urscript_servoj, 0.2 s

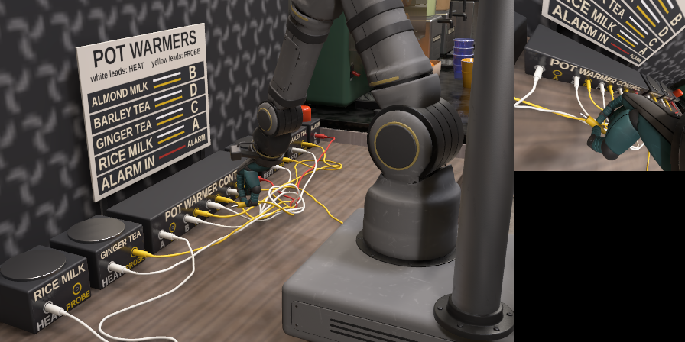R joints 12 19 -12 134 3 -3 17, 409 -143 896, -2 16 -99, 76 -64 -11, 0, tips 15 29 90, 16 46 92, 5 38 53. Torso joints 594. Base. Camera -145 816 1358, 46 -82 -33, -88 -48 -2
servoj([0.2137, 0.3268, -0.2039, 2.3437, 0.0477, -0.0597, 0.2985])
rq_move(255)
set_thumb([0.015, 0.029, 0.090])
set_index([0.016, 0.046, 0.092])
set_middle([0.005, 0.038, 0.053])
set_torso([0.594])
set_base([0.000, 0.000, 0.0000])

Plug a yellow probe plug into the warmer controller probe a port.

servoj([-0.2881, 0.4297, -0.6092, 2.2847, 0.2888, 0.0265, 0.4040])
set_thumb([0.017, 0.044, 0.082])
set_index([0.019, 0.030, 0.081])
